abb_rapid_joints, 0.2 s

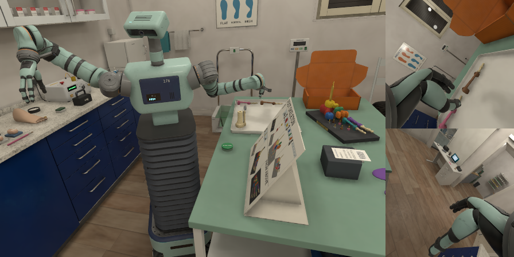R joints 48 129 -20 111 141 -77 42, 390 -401 396, 0 0 -100, 100 0 0, 81, tips 13 -10 103, 18 89 104, 3 90 105. L joints -48 14 69 127 55 -144 132, -170 614 107, -35 12 -93, 77 -52 -36, 24, tips 12 -21 104, 18 -58 106, 4 -58 105. Torso joints 247. Base. Camera 1216 57 600, -90 7 -44, 11 99 -8
T_ROB_R: MoveAbsJ [48.2,129.0,-19.5,110.8,141.0,-77.4,42.2], vmax, fine, tool0;
T_ROB_R: g_MoveTo 80.6;
T_ROB_R: Set_thumb [12.6,-10.4,103.3];
T_ROB_R: Set_index [17.8,89.0,104.3];
T_ROB_R: Set_middle [3.4,89.6,105.3];
T_ROB_L: MoveAbsJ [-48.3,14.3,69.5,126.5,55.5,-143.7,131.7], vmax, fine, tool0;
T_ROB_L: g_MoveTo 24.4;
T_ROB_L: Set_thumb [12.3,-20.8,104.5];
T_ROB_L: Set_index [18.0,-58.0,105.8];
T_ROB_L: Set_middle [3.6,-57.7,105.3];
Set_torso [246.9];
Set_base [0.0,0.0,0.0];

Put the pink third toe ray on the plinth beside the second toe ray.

T_ROB_R: MoveAbsJ [48.2,129.0,-19.6,110.8,141.0,-77.4,42.1], vmax, fine, tool0;
T_ROB_R: Set_thumb [12.6,-10.3,103.3];
T_ROB_L: MoveAbsJ [-50.9,8.6,71.4,126.4,55.7,-142.9,132.6], vmax, fine, tool0;
T_ROB_L: g_MoveTo 24.8;
T_ROB_L: Set_thumb [12.4,-20.6,104.5];
T_ROB_L: Set_middle [3.8,-58.1,105.3];
